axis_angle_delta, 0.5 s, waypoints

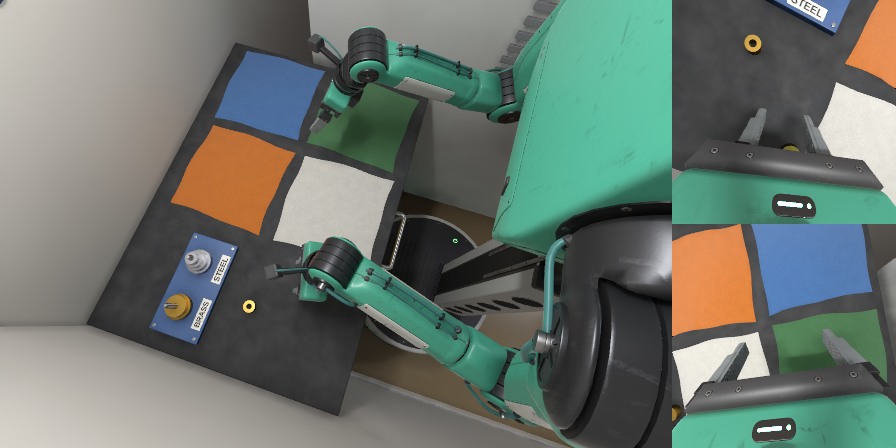R 476 -165 949, 43 1 -90, 1 -100 -1, 110. L 385 224 884, 37 11 -92, 29 -96 1, 52. Base. Camera 276 290 1606, 10 -28 -96, -94 -35 0

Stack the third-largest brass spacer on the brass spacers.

right position: 0.0 0.0 0.0
left position: -5.7 -4.6 -2.4; rotation: -0.11 -0.11 -0.99 0.6
base: 0.0 0.0 0.0
